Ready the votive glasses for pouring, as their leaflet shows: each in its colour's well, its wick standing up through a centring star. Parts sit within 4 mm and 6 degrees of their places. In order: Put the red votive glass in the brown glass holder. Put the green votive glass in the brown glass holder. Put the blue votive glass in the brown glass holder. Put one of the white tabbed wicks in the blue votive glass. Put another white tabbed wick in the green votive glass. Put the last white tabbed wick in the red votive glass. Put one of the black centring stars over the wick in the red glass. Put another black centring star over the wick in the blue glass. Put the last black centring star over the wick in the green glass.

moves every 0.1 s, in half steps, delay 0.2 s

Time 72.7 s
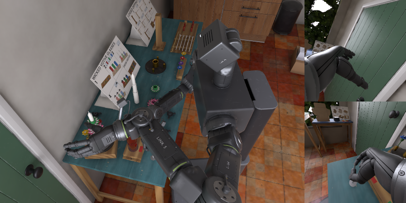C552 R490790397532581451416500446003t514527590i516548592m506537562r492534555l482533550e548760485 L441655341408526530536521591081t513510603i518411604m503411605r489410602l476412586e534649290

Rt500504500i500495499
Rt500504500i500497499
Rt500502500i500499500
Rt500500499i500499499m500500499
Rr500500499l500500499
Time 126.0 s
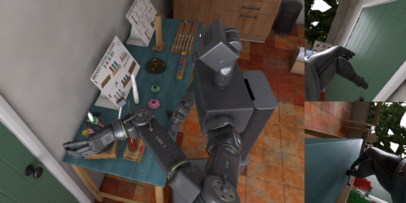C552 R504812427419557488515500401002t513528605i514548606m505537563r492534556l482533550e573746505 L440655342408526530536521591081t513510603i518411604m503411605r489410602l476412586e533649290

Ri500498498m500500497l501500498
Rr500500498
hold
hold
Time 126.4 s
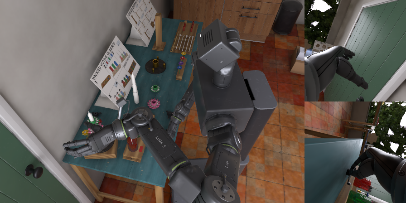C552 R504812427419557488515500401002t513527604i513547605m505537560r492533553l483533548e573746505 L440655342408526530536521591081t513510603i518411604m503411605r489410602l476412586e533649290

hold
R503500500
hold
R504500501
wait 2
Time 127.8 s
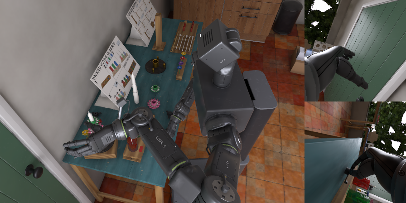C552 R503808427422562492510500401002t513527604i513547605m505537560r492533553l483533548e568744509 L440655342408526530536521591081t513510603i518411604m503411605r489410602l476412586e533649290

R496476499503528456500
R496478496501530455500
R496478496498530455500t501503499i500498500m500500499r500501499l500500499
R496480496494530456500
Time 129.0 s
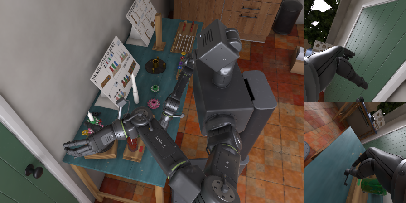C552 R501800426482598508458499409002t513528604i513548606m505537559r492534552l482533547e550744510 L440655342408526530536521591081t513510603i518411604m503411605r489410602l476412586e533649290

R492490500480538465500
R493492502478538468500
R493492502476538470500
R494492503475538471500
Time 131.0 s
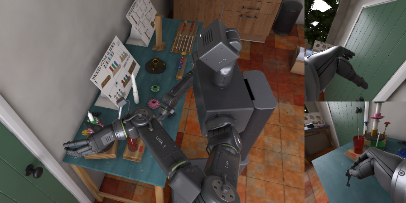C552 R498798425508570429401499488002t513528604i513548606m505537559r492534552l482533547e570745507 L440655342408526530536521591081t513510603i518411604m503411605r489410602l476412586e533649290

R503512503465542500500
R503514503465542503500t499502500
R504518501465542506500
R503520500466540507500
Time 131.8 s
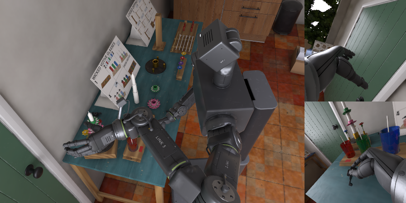C552 R497802425472539412405499530002t512528605i514547606m505537559r492534552l482533547e582749495 L440655342408526530536521591081t513510603i518411604m503411605r489410602l476412586e533649290

hold
Rt501504499
R503500500500502500500
hold
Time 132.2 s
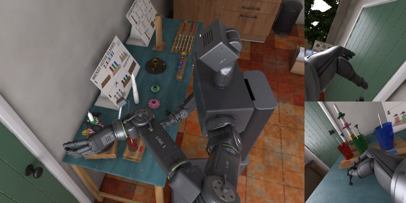C552 R497803425467534412406500535002t512528605i514547606m505537559r492534552l482533547e583750493 L440655342408526530536521591081t513510603i518411604m503411605r489410602l476412586e533649290

hold
R501498501
R501500501
R503504503
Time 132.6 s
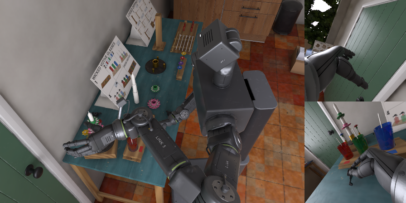C552 R497803425466535412407500536001t512528605i514547606m505537559r492534552l482533547e583750492 L440655342408526530536521591081t513510603i518411604m503411605r489410602l476412586e533649290

R503512506
R506516508
R506518514
R509516517501500499500
R509516519507500495500
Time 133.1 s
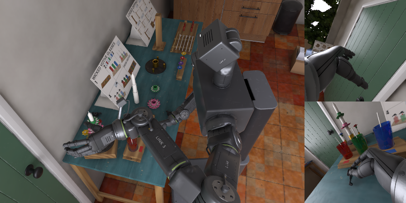C552 R497804425466534412407500536001t512528605i514547606m505537559r492534552l482533547e582750493 L440655342408526530536521591081t513510603i518411604m503411605r489410602l476412586e533649290

R511516521514500494500
R509514519521500492500
R509514517527500492500
R508516515528500490500
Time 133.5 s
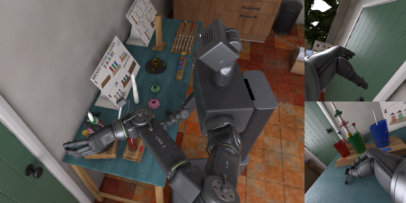C552 R498807428467539414407500536001t513528605i514547606m505537559r492534552l482533547e584749494 L440655342408526530536521591081t513510603i518411604m503411605r489410602l476412586e533649290

R506518514529500489500
R505520513529500489500
R505520510528500490500
R506518508525500491500t501503499i500497499
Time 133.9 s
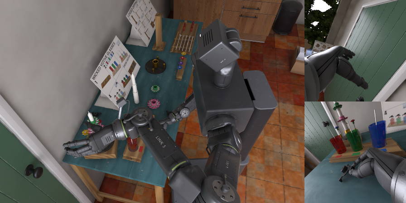C552 R499810431470552421407500536001t513528605i514547606m505537559r492534552l482533547e590750487 L440655342408526530536521591081t513510603i518411604m503411605r489410602l476412586e533649290

R505514507518500492500t500501500i500499500
Rt500499500i500501500
Rt500499500i500501500
Rt500498500i500502500
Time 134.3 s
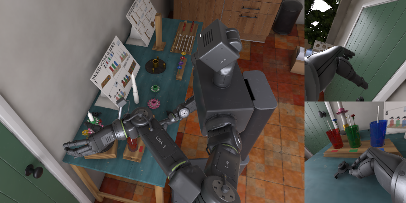C552 R500813432473563428407500536002t513527605i514548606m505537559r492534552l482533547e594751479 L440655342408526530536521591081t513510603i518411604m503411605r489410602l476412586e533649290

Rt500497500i500503500
Rt500495500i499507500m500500501r500500501
Rt500493500i499510500m500500502r500500502l500500501
Rt500495499i499508499
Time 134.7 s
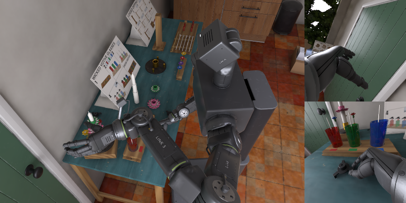C552 R500814432473564428407501536007t513524605i514551606m505537559r492534552l482533547e594751479 L440655342408526530536521591081t513510603i518411604m503411605r489410602l476412586e533649290

Rm500500502
Rr500500501l500500501
Rl500500501
Rt500501500m500500501r500500501l500500501
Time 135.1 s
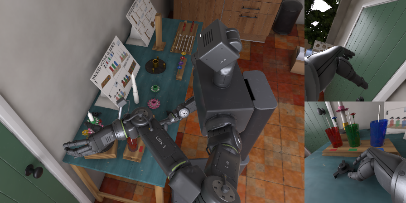C552 R500814432473564428407500536016t513520604i513559605m505537562r492534555l482533549e594751479 L440655342408526530536521591081t513510603i518411604m503411605r489410602l476412586e533649290

Rl500500501
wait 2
R503490503
R505478507
R505464510501498501500
R503454511504492501500t500495500i500504500
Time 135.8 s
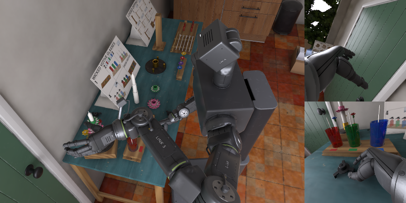C552 R500813432473564428407500536015t513520604i513559605m505537562r492534555l482533550e595750479 L440655342408526530536521591081t513510603i518411604m503411605r489410602l476412586e533649290

R499456507508482500500
R496466499511472500500i500504500
R491480492517462499500
R488490486520454499500
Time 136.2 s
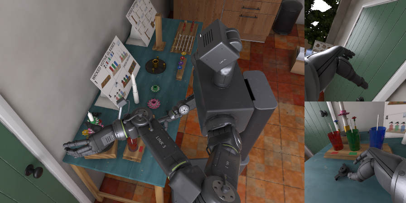C552 R500807434477566429405500531020t513517604i513562605m505537562r492534555l482533550e596748482 L440655342408526530536521591081t513510603i518411604m503411605r489410602l476412586e533649290

R485494484520450499500
R485496481520450499500
R485498481520450499500
R488498481518454498500
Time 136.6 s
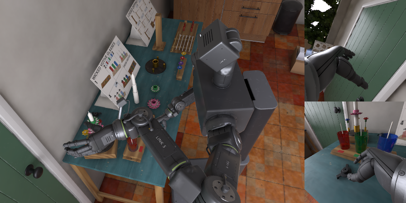C552 R499805431493573432400498508022t513516604i513564605m505537562r492534555l482533550e585749494 L440655342408526530536521591081t513510603i518411604m503411605r489410602l476412586e533649290

R491498486515462498500
R493498490513472498500
R497498494508482500500
hold
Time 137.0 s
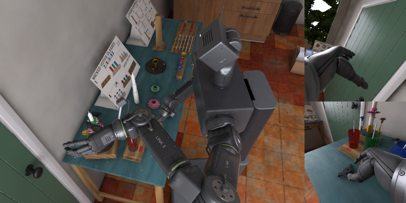C552 R497805429509579440401499485022t513516604i513564605m505537562r492534555l482533550e573749501 L440655342408526530536521591081t513510603i518411604m503411605r489410602l476412586e533649290

hold
hold
hold
R500506497
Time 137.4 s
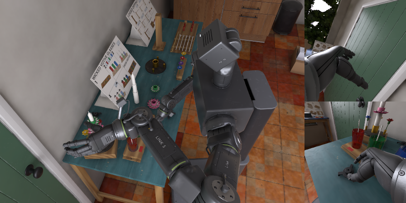C552 R497805428512581443402500479022t513516604i513564605m505537562r492534555l482533550e571749502 L440655342408526530536521591081t513510603i518411604m503411605r489410602l476412586e533649290

R501514493
R501524487
R502532483
R502532483
R504528484
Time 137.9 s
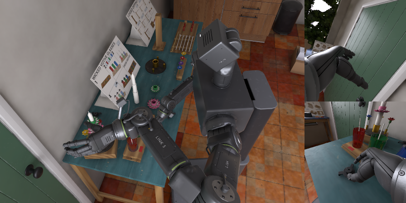C552 R496808427512581442402500479022t513516604i513564605m505537562r492534555l482533550e570750500 L440655342408526530536521591081t513510603i518411604m503411605r489410602l476412586e533649290

hold
hold
hold
Rt500502500i500498500
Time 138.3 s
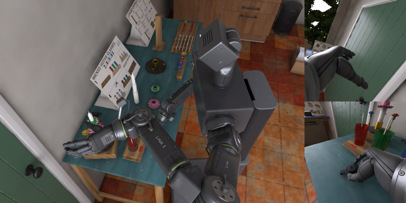C552 R497812425512581442402500479022t513516604i513564605m505537562r492534555l482533550e570752498 L440655342408526530536521591081t513510603i518411604m503411605r489410602l476412586e533649290

Rt500505500i500496500
Ri500496500
Ri500496500
Rt500503500i500496500
Rt500503500i500496500
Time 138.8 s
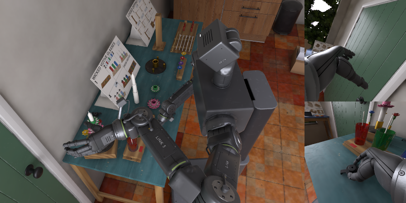C552 R497812425512581443402500479016t513520604i513560605m505537562r492534555l482533550e570752498 L440655342408526530536521591081t513510603i518411604m503411605r489410602l476412586e533649290

Ri500496500
Rt500503500i500496500
Rt500503500i500496500
Rt500503500i500496500
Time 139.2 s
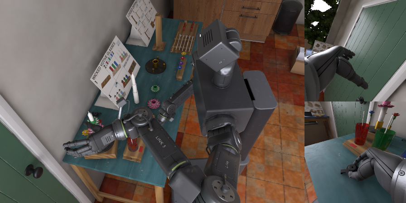C552 R497812425512581443402500479011t513523604i513556605m505537562r492534555l482533550e570752498 L440655342408526530536521591081t513510603i518411604m503411605r489410602l476412586e533649290

Rt499500500i500499500
Rt500505499i501495498m500500499r500500499
Rt501509498i502490497m500500497r500500497l500500498
Rt501511497i502489497l501500498
Rt501512497m500500497
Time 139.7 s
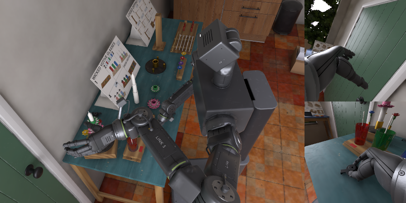C552 R497812425512581443402500479008t513524604i514553605m505537561r492534553l482533549e570752498 L440655342408526530536521591081t513510603i518411604m503411605r489410602l476412586e533649290

Ri501489497m500500497r499500498l501500498
Rr499500498
Rm500500497r500500498l500500498
hold
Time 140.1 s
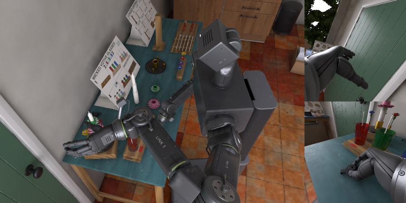C552 R497812425512581443402500479008t513525604i513553605m505537558r492534551l483533547e570752498 L440655342408526530536521591081t513510603i518411604m503411605r489410602l476412586e533649290

Rm500500498r500500498l500500498
Rm500500498
hold
R501492501m500500498r500501498l500501499
R501480501
R499458499500502500500
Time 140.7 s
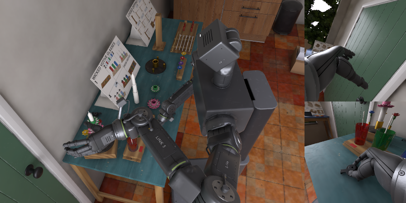C552 R497811425512581443402500479008t513525604i513553605m506537554r492534548l482534544e570752498 L440655342408526530536521591081t513510603i518411604m503411605r489410602l476412586e533649290

R493436496500504500500
R481414488499512499500m500501499r500501499l500501499
R467400483500518500500
R455388478500526500500
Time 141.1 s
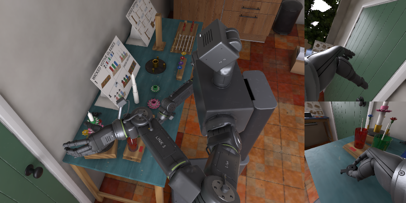C552 R495804424511581442402500481008t513525604i513553605m506537553r492535547l482535543e572752497 L440655342408526530536521591081t513510603i518411604m503411605r489410602l476412586e533649290

R447382472500532500500
R441380470500536500500
R436382469500540500500
R428392469500540500500e449546390
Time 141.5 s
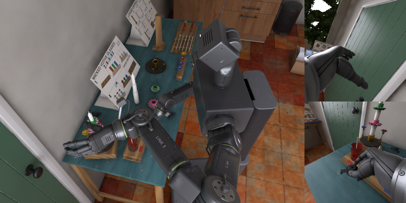C552 R488786420503581441400500495008t513525604i513553605m506538552r492536547l482535543e574757486 L440655342408526530536521591081t513510603i518411604m503411605r489410602l476412586e533649290

R421408468500540500500e420538415
R410440471500534500500e396526453
R404470477499526501500e394516473
R415494486499518501500e414508481
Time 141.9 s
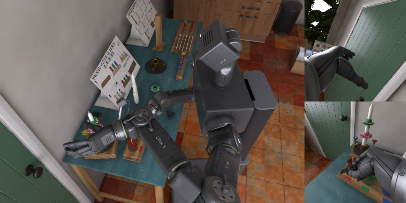C552 R475772415491581442401501516008t513525604i513553605m506538552r492536547l482535543e564763472 L440655342408526530536521591081t513510603i518411604m503411605r489410602l476412586e533649290

R435506494
R462508497
R482506499
R494502500501502501500
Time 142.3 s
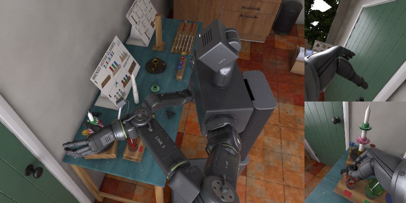C552 R463772413487581443403501523008t513525604i513553605m506538552r492536547l482535543e552765470 L440655342408526530536521591081t513510603i518411604m503411605r489410602l476412586e533649290

R499500501
hold
hold
R503506503
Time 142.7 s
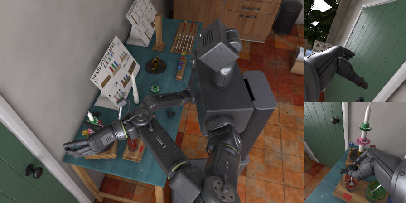C552 R462772413486581443403500524008t513525604i513553605m506538552r492536547l482535543e552765469 L440655342408526530536521591081t513510603i518411604m503411605r489410602l476412586e533649290

R503512503500498500500
R503522503
R503528503
R504530501499498501500
R503530500
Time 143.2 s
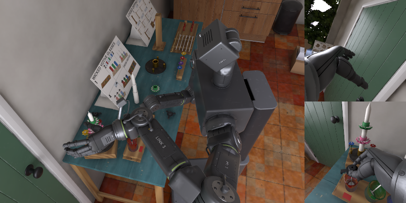C552 R462774413486581443403500524008t513525604i513553605m506538552r492536547l482535543e552765470 L440655342408526530536521591081t513510603i518411604m503411605r489410602l476412586e533649290

R501530501
R501530501
R503532503
R503532503
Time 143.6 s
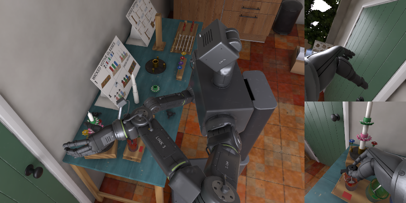C552 R462779413486581443403500523008t513525604i513553605m506538552r492536547l482535543e554764471 L440655342408526530536521591081t513510603i518411604m503411605r489410602l476412586e533649290

R503530503
R503526503
R503520503
R501516501
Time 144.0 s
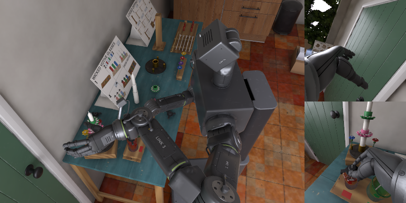C552 R462784413486581443403500523008t513525604i513553605m506538552r492536547l482535543e556764471 L440655342408526530536521591081t513510603i518411604m503411605r489410602l476412586e533649290

hold
hold
hold
hold
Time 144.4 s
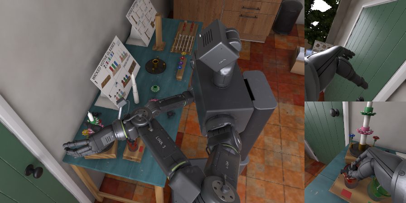C552 R462786413486581443403500523008t513525604i513553605m506538552r492536547l482535543e556764471 L440655342408526530536521591081t513510603i518411604m503411605r489410602l476412586e533649290

hold
Rt501508498i501493498
R503498503t500502499i500498499
R501496501t500499500i500501500
R501494501t500498500i500501500
R501492501t500498500i500502500
Rt500498500i500502500
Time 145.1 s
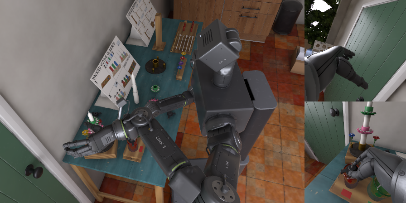C552 R462786413486581443403500523011t513523604i513554605m506538552r492536547l482535543e556764471 L440655342408526530536521591081t513510603i518411604m503411605r489410602l476412586e533649290

Rt500494500i500506500m500499502r500500501l500500501
R501496501t500495500i500506500m500499505r500499503l500498502
Rm500500506r500498506l501498505
Rm500500505l500499503
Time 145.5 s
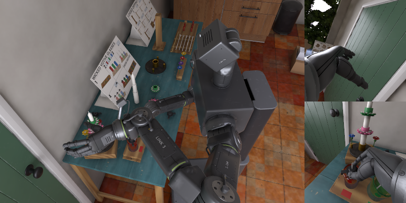C552 R462786413486581443403500523018t513518604i513560605m506537555r492535549l482534544e556764471 L440655342408526530536521591081t513510603i518411604m503411605r489410602l476412586e533649290

Rm500500505r500500503l500500502
Rr500501503l500500501
R503498503m500499503r500500503l501499503
R505492507
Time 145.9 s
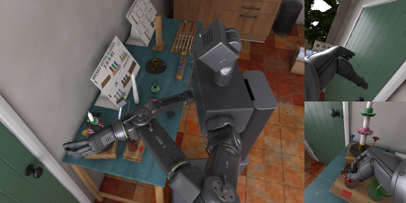C552 R462785413486581443403500523019t513517604i513561605m506537561r492534553l482534547e556764471 L440655342408526530536521591081t513510603i518411604m503411605r489410602l476412586e533649290

R506482514
R505468527l500500501
R503458541500504500500t500498500i500502500
R488458560500512500500
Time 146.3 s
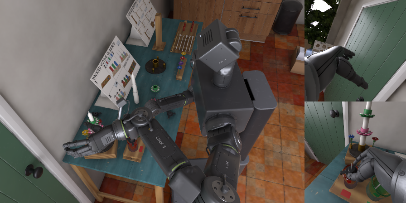C552 R463783415486581443403500523019t513517604i513561605m506536562r492534555l482533550e556764472 L440655342408526530536521591081t513510603i518411604m503411605r489410602l476412586e533649290

R470468576500522500500
R450484593500532500500
R433498605500540500500e476500505
R422508613500546500500
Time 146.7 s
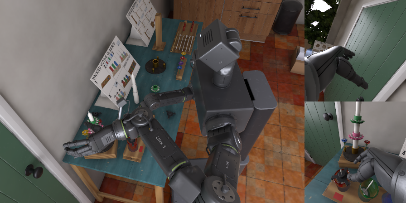C552 R458778427480581444406500534022t513515604i513563605m506536562r492534555l482533550e555764475 L440655342408526530536521591081t513510603i518411604m503411605r489410602l476412586e533649290

R417512616500550500500
R415514618500550500500
R414514614500550500500
R408516603500548500500e434496486
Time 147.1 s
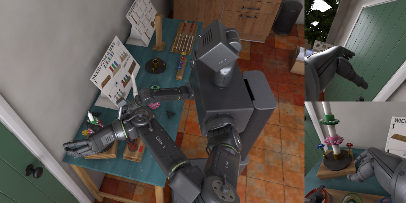C552 R446780442469581450416501554022t513515604i513563605m506536562r492534555l482533550e550764474 L440655342408526530536521591081t513510603i518411604m503411605r489410602l476412586e533649290

R400518587501546501500e419488493
R388522560503540500500e401482490
R378524537503534500500e385472489
R373530522501530501500e378464488
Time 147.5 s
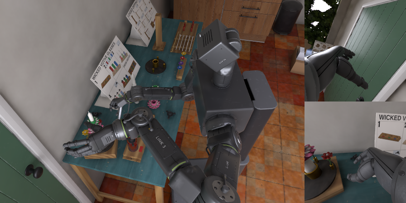C552 R431783457458581458431501572022t513515604i513563605m506536562r492534555l482533550e539763473 L440655342408526530536521591081t513510603i518411604m503411605r489410602l476412586e533649290

R378538520501530501500e379456484
R395552534501536501500e390454483
R414564551501540501500e402452480
R432574565501544501500e411452472
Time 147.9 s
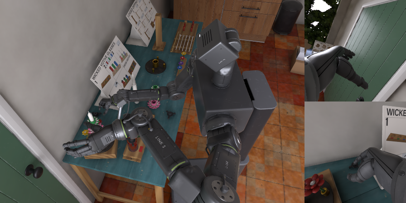C552 R410790462451581467446501584022t513515604i513563605m506536562r492534555l482533550e521757471 L440655342408526530536521591081t513510603i518411604m503411605r489410602l476412586e533649290

R446576570501546501500
R461566560500538500500
R473550544500530500500
R487530526
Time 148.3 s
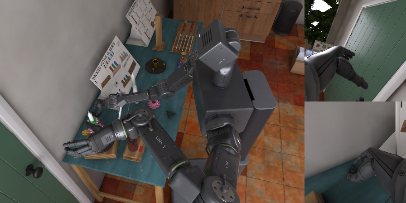C552 R401801472445581479465501594022t513515604i513563605m506536562r492534555l482533550e508750467 L440655342408526530536521591081t513510603i518411604m503411605r489410602l476412586e533649290

hold
hold
hold
hold
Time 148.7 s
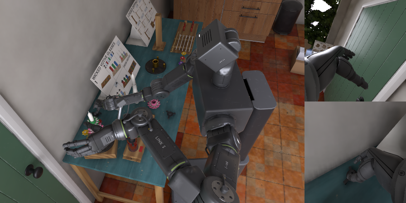C552 R399804475444581482471501596022t513515604i513563605m506536562r492534555l482533550e503746464 L440655342408526530536521591081t513510603i518411604m503411605r489410602l476412586e533649290

R501500501
hold
hold
hold
R504504501
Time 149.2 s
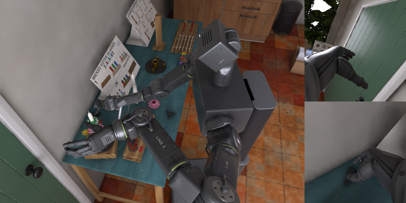C552 R399804475444581482471501596022t513515604i513563605m506536562r492534555l482533550e503746464 L440655342408526530536521591081t513510603i518411604m503411605r489410602l476412586e533649290

R504514501
R503526500
R500536500
R500536500501500501500
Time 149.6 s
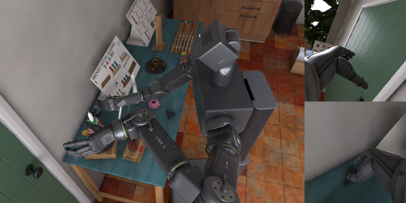C552 R399806475444581482471501596022t513515604i513563605m506536562r492534555l482533550e502745463 L440655342408526530536521591081t513510603i518411604m503411605r489410602l476412586e533649290

R503530500
R506518500
hold
hold
